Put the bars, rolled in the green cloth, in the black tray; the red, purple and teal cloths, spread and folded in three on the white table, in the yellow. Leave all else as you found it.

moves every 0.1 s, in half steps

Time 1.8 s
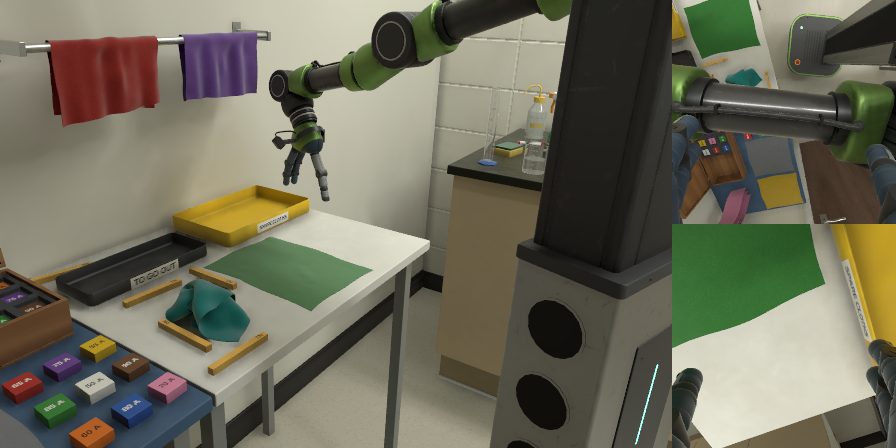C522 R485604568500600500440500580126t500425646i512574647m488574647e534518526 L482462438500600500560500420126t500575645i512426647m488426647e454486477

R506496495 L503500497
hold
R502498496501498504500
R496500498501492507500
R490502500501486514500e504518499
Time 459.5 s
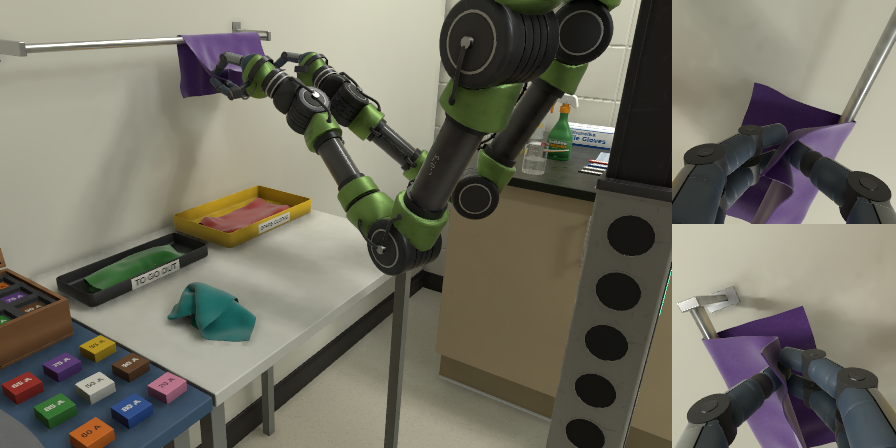C522 R463542600418509557493596475000t500496646i512505647m488504647e580599547 L437541563418509557479404484000t500506644i512494646m488493645e532600477

R526466484491500486500 L526470484488500489500
R527462483490500485500 L526466481489500486500
R530456480490500482500 L529460479487500485500
R532452479490500482500i500475486 L531456477487502485500
R530452480490498482500 L529458479486502486500
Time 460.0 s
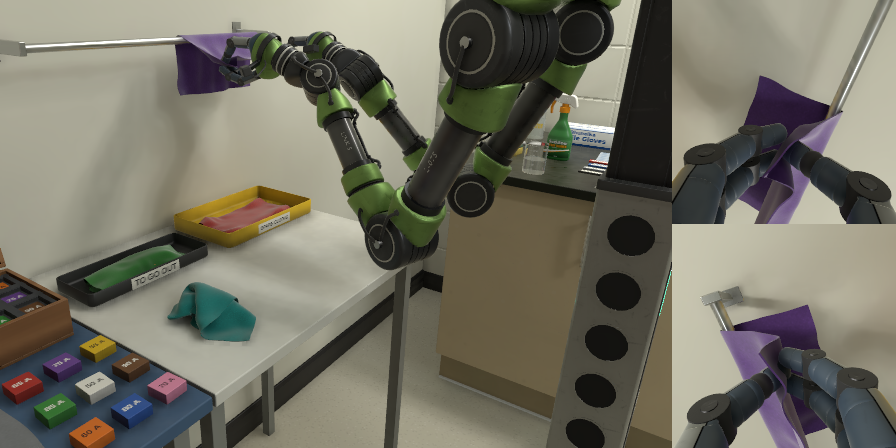C522 R469534596420523556504595468000t500496646i512505647m488504647e576597547 L443533559420523555468405493000t500506643i512494646m488493645e531598480

R524460483493498485500 L524464483488502489500
R518470488494500489500 L518474488492500491500
R512482493498500494500 L511484491495500494500
hold
hold
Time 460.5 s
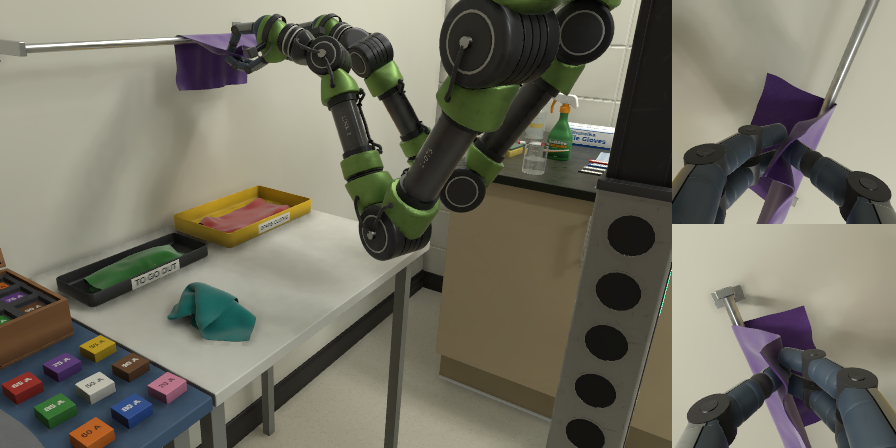C522 R472529594422531554512593465000t500496646i512504647m488504647e572595547 L446529556422531554462407499000t500506643i512493646m488493645e528596484

hold
hold
hold
B498500500
B488500500
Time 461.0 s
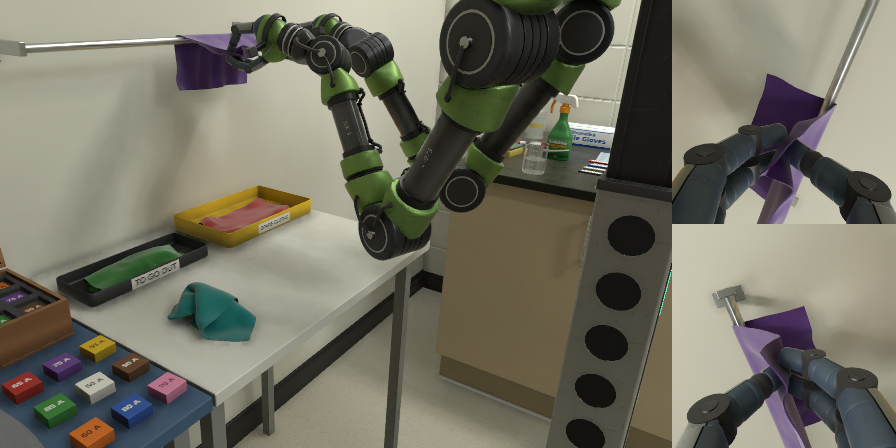C522 R473529594422531554512593465000t500496646i512504647m488504647e572595547 L447529556422531554462407499000t500506643i512493646m488493645e528596484

B473500500
B459500500
B448500500
L512492493 B442500500
B442500500
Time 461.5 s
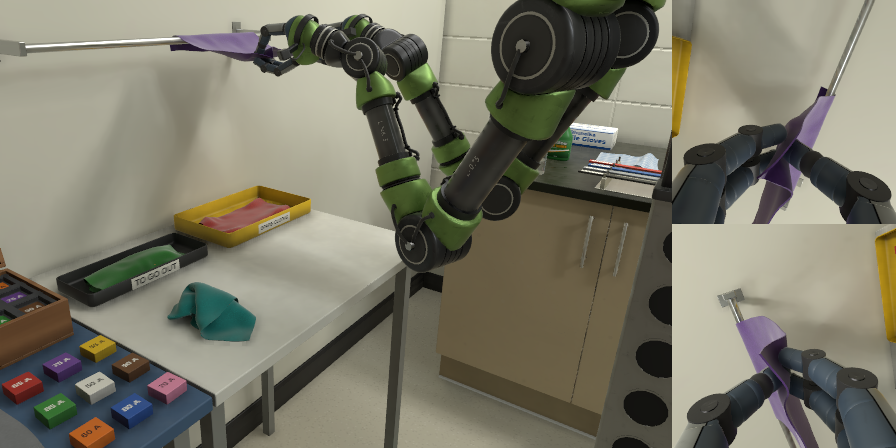C522 R492528581422530554511593465000t500496646i512504647m488504647e590595534 L466528543422531554462407499000t500506643i512493646m488493645e547596471

B448500499
B457500499
B471500500
B486500500
B497507500
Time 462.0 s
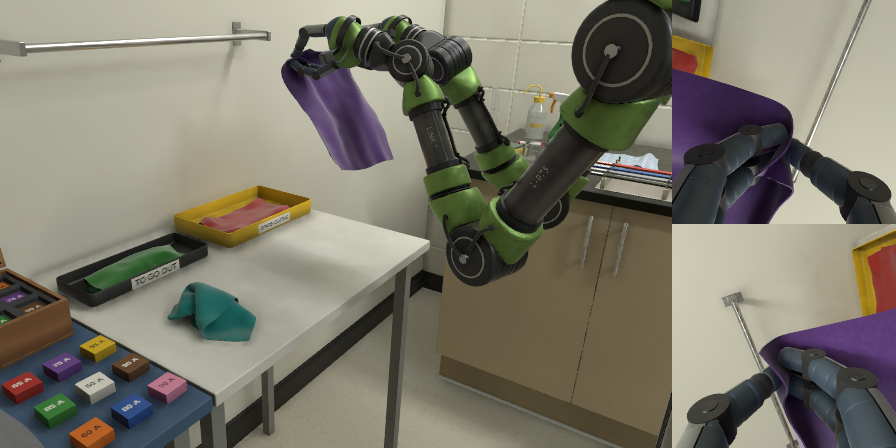C522 R508528570422530554511593465000t500496646i512504647m488504647e606595524 L482528532422531554463407499000t500506643i512494646m488493645e563596461

B501521500
B501536500
B500547501
B499551501
B499547501
